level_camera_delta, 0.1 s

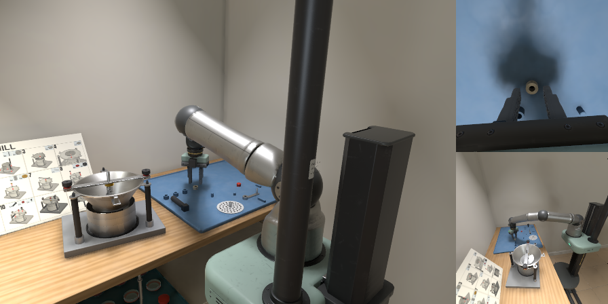R -131 521 1257, 0 100 0, 98 0 -20, 36. Base. Camera 567, 1 29 96, 100 -2 0

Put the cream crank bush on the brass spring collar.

R500517500500500500500 B500500500
